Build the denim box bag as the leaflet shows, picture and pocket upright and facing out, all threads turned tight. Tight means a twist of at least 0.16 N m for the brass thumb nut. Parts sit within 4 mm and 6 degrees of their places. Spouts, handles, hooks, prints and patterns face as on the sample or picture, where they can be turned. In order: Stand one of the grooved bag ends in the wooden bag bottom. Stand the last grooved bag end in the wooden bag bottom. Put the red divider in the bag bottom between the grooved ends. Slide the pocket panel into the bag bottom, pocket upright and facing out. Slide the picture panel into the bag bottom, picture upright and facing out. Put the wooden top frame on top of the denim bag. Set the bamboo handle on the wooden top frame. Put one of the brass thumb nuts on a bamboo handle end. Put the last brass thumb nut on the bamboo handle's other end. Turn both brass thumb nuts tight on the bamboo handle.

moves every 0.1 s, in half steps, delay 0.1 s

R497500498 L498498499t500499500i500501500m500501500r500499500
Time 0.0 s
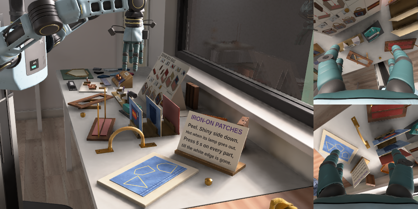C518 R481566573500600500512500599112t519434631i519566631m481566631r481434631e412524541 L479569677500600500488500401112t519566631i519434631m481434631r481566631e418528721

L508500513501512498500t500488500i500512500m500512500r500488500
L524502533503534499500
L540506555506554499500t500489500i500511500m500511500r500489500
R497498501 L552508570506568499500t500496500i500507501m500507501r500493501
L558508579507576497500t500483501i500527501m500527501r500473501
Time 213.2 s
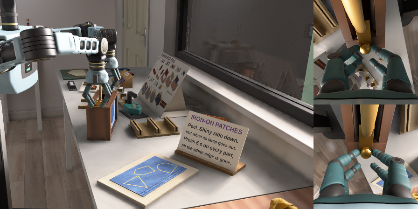C518 R448607580500600500598500521026t519479631i519521631m481520631r481479631e415542512 L450607643500600500402500520021t518517631i519479631m481484631r481516631e416558711

R508498503500442500500i500495500 Lm500505500r500495500
Rt500499500i500501500m500495500r500504500 Lm500505500r500495500
Rt500499500i500501500m500495500r500504500 Lm500505500r500495500
Rm500495500r500505500 Lm500505500r500495500
Rm500495500r500504500 Lm500505500r500495500
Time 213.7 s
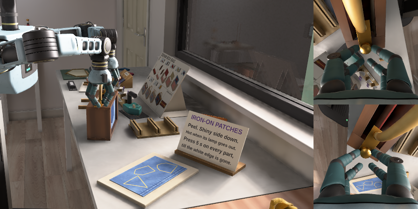C518 R450607580500600500585500553022t519481631i519519631m481513631r481486631e416543512 L450607643500600500402500520023t518519631i519479631m481491631r481510631e416558711

Rm500495500r500504500 Lt500497500i500504499m500503499r500496499
Rm500495500r500505500 Lt500484494i500524490m500521488r500478488
Rm500495500 Lt500473486i500540476m500536472r500464472
Rr500505500 Lt500468480i500544467m500541462r500459462
Rt500507498i500491498m500492497r500508497 Lt500470481i500543468m500540463r500460463
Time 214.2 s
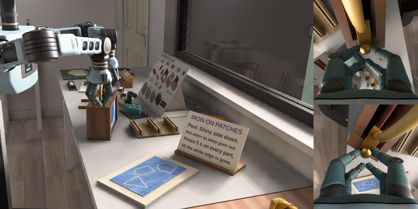C518 R450607580500600500585500553022t519481631i519519631m481506631r481492631e416543512 L450607643500600500402500520016t518515630i519483630m481495630r481505630e416558711

Rt500520492i500472487m500475484r500525485 Lt500470482i500544468
Rt500530483i500458472m500462467r500538468
Rt500532480i500455466m500459461r500541462
Rt500531481m500460462r500540463
Rm500460463
Rt500530482
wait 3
R497500501 L497500501
R497502501500504500500 L498502499500504500500
R494502498500524500500 L503502499500528500500
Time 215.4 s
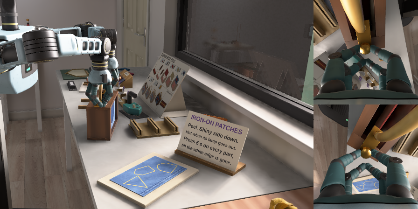C518 R450607580500600500585500553015t519485630i519516631m481504630r481495630e416543512 L450607643500600500402500520015t518515630i519483630m481496630r481505630e416558711

R492502497500546500500 L507502497500552500500
R489502495500566500500 L507500497500550500500
R488502497500570500500
R489500498500554500500
R494500498
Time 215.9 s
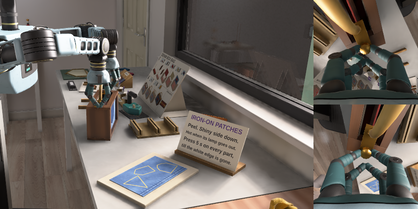C518 R448607580500600500598500519015t518485630i519517631m481504630r481495630e415542511 L451607642500600499410500543015t519515630i519483630m481496630r481505630e416558710

hold
hold
hold
Lt499472483i500544467
R498500499499504502500
R496500499499520502500
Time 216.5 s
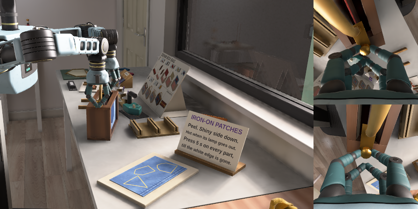C518 R448607580500600500599500513015t518485630i519517631m481504630r481495630e415542511 L451607642500600499410500544015t518514629i519483630m481496630r481505630e417558710

R493502500500540500500e497490501
R491500499500554500500
R488500500500558500500
R491500499500544500500
hold
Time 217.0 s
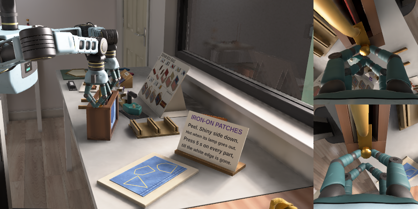C518 R446607580500600501599500485015t518485630i519517631m481504630r481495630e415541511 L451607642500600499410500544015t518514629i519483630m481496630r481505630e417558710

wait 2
Rt500530483i500455465
hold
R498500499499504502500 Lt500472484i500544466
R496500499499522502500
R493502500499544502500
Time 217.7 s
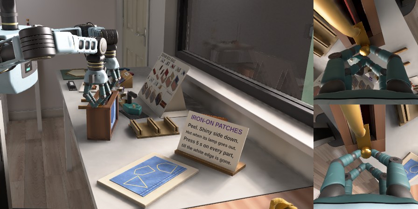C518 R446607580500600501597500477015t518485630i519516631m481504630r481495630e414540511 L451607642500600499410501544015t518514629i519483630m481496630r481505630e417558710

R489502502498560499500
R489500502498564499500
R492500502500548500500 L498500503502500501500
hold
hold
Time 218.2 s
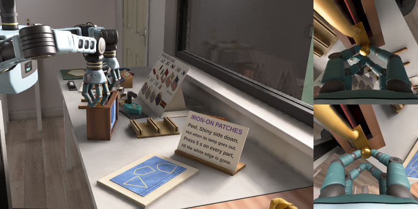C518 R445607581500600500584500446016t518485630i519516631m481504630r481495630e414540511 L451607642500600499410500544015t518514629i519483630m481496630r481505630e417558710

hold
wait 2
Rt501516493i499473486m500476484r500524485 Lt500485494i500526487m500523485r500476485
Rt501500500i500499500m500499500r500499500 Lt500499500i500499500m500501500r500501500
Rt500498500i500502500m500502500r500498500 Lt500502500i500498500m500498500r500502500
Rt500497500i500504500m500504500r500496500 Lt500504500i500496500m500496500r500504500
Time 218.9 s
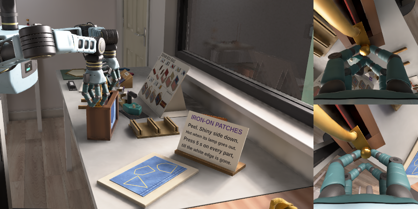C518 R445607581500600500583500444018t518483630i519517631m481505631r481493631e414540511 L451607642500600500410500544018t518515630i519481630m481494630r481506631e417558710

Rt500492500i500509500m500514500r500487500 Lt500509500i500493500m500486500r500513500
Rt501490500i500510500m500516500r500486500 Lt500511501i500492500m500485500r500515500
Rt501493500i500505500m500514500r500488500 Lt500506501m500487500
Rt501500500i500499500m500509500r500493500 Lt500501501i500500501m500492500r500508500
Li500503500
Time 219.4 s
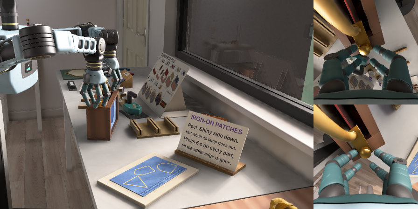C518 R445608580500600500582500443037t518473630i519527631m481519631r481480631e414540511 L451608642500600500410500544036t518525630i519473631m481481630r481520631e417558710

hold
Lm500499501
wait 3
R501498498500482500500t500502500i500495499m500496499r500504499e501496503 L497496501500478500500t500497499i500504499m500505498r500496499
R502496497500466500500t500510498i500483495m500483495r500516495 L496496502500458500500t500490497i500515496m500516495r500485495
R501496498500466500500t500504500i500495500m500496500r500504500 L497496505500458500500t500496500i500504500m500505500r500496500
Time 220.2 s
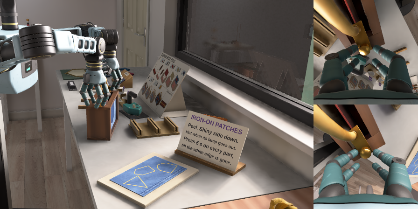C518 R445607580500600500585500447029t519477630i519522631m481522630r481478630e414539511 L451607642500600500408500539029t518522630i519477630m481478631r481522631e417558710

Rt500503501i500497501m500498501r500502501 Lt500498501i500502501m500502501r500498501
Rt500497501i500504501m500501502r500499502 Lt500504502i500495502m500500503r500500503
R497498501m500498502r500502502 L497498501i500496501m500502501
Rm500497501r500503501 Lm500504500r500496500
Rm500496500r500504500 Lm500505500r500495500
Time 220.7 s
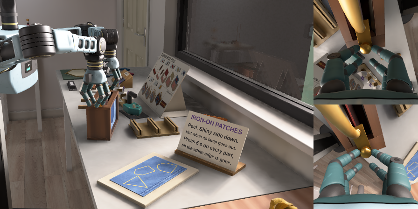C518 R445607580500600500591500458025t519479631i519520631m481516631r481485631e414539511 L451607643500600500403500525027t518521631i519478631m481485631r481516631e416558711

Rm500495500r500505500 Lm500505500r500494500
Rm500495500r500505500 Lm500505500r500495500
Rm500495500r500505500 Lm500505500r500495500
Rm500495500r500505500 Lm500505500r500495500
Rm500495500r500505500 Lm500505500r500495500
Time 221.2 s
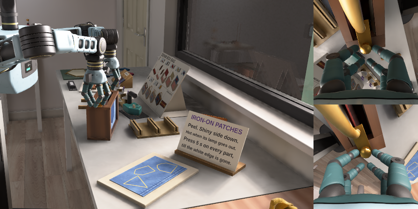C518 R445607580500600500591500458027t519478631i519521631m481510631r481490631e414540511 L451607643500600500403500525028t518522631i519477631m481491631r481510631e416558711

Rt500506498i500490497m500491496r500509496 Lt500489496i500515495m500513493r500486493
Rt500520492i500471487m500474483r500526483 Lt500476490i500534484m500530480r500470480
Rt500504501i500496501m500497500r500502500 Lt500496501i500504501m500502500r500498500
Rt500502500i500493498m500491496r500509496 Lt500494498i500510497m500513494r500487494
Rt500515494i500475488m500474484r500526484 Lt500482492i500527486m500529480r500470480
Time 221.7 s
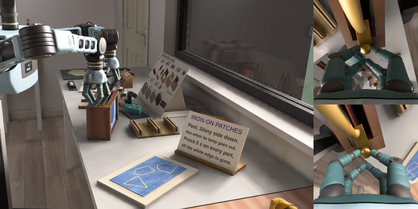C518 R445607580500600500591500458019t519482630i519517631m481506631r481494631e414539511 L451607643500600500403500525018t518517631i519482630m481494631r481506631e416558711

Rt500527485i500459472m500461466r500540466 Lt500471482i500542469m500542462r500458462
Rt500528483i500457467m500459461r500541461 Lt500471483i500543469m500542461r500458461
Rt500529483i500456467m500458461r500542461 Lt500471483i500543469m500542461r500458461
Rt500528484
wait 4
R498502499 L497500501
L497502501
R497502501500508500500 L500502500500508500500
R497502501500514500500 L501502498500514500500
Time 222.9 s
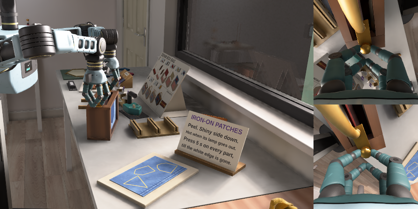C518 R445607580500600500590500457015t519484629i519516630m481505630r481496630e414540511 L451607643500600500403500525015t518515629i519484630m481496631r481505631e416558711

R496502502500520500500 L501502498500520500500
R496502502500520500500 L501502498500520500500
hold
hold
hold
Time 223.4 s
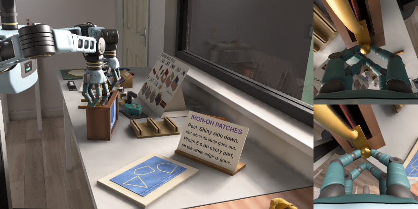C518 R445607580500600500585500448016t519485629i519516630m481505630r481496630e414539511 L452607643500600500406500535015t519515629i519484630m481496631r481505631e416558710

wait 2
Rt500515494i500474487m500475484r500525484 Lt500485493i500525488m500525484r500475484
Rt501500500i500501500m500499500r500499500 Lt499500500i500499500m500499500r500499500
Rt500498500i500502500m500502500r500498500 Lt500502500i500498500m500498500r500502500
Rt500496500i500504500m500504500r500496500 Lt500504500i500496500m500496500r500504500
Rt500492500i500508500m500513499r500488499 Lt500509500i500492500m500487499r500514499
Rt500489501i500509500m500516500r500485500 Lt500511501i500490501m500484500r500516500
Rt500493501i500504500r500486500 Lt500506501i500495501
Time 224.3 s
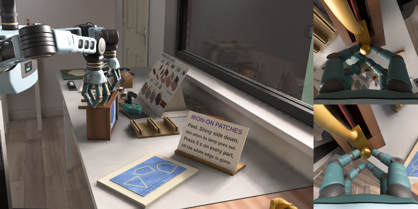C518 R445608580500600500585500447029t519478630i519522630m481512631r481488631e414539511 L452608643500600500407500536029t519523630i519477630m481488631r481513631e416558710

Rt500500501i500500501 L497498501t500499501i500501500
Li500503500
hold
Ri500499500m500501500
hold
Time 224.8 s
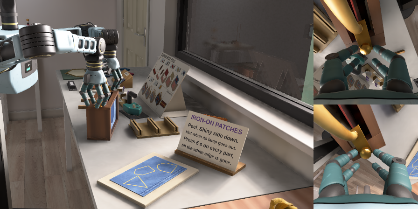C518 R445608581500600500585500447032t519476631i519524631m481524631r481476631e414539511 L452608643500600500407500536031t519524631i519476631m481477631r481523631e416558710

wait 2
R498476496 L498476503
R497450491t500494500i500507500m500507500r500493500 L499450509t500506500i500494500m500494500r500506500
R496424473t500486500i500514500m500514500r500486500 L500422526t500514500i500486500m500485500r500515500
R494410455 L499410545e480464520
R493412431 L500412569t500509500i500490500e466464533
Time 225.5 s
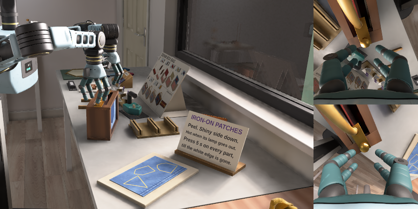C518 R445598577500600500585500447053t519465631i519534631m481533631r481467631e411537508 L452598646500600500407500536051t519534631i519467631m481466631r481534632e415555712

R492422414 L503422586
R493438412m500502500r500498500e444502451 L502438588
R494454422 L502454578
R495470446 L501470553
hold
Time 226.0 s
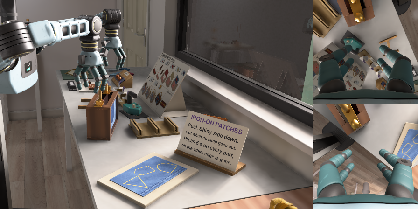C518 R444586562500600501585500447059t519462631i519537631m481537631r481463631e400537499 L453586661500600499407500536059t519538631i519462631m481462631r481538631e407551720

hold
hold
hold
hold
hold
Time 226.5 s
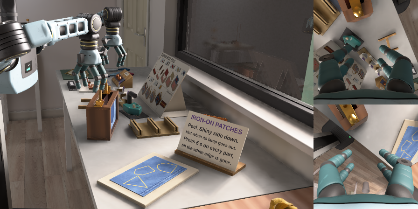C518 R444585560500600500585500447059t519462631i519537631m481537631r481463631e399538498 L453585663500600500407500536059t519538631i519462631m481462631r481538631e406551720

hold
hold
hold
hold
hold
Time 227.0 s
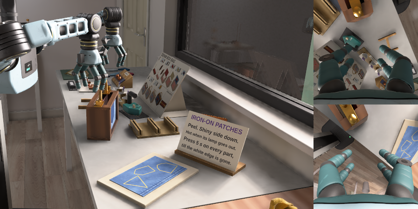C518 R444585560500600500585500447059t519462631i519537631m481537631r481463631e399538498 L453585663500600500407500536059t519538631i519462631m481462631r481538631e406551720

done
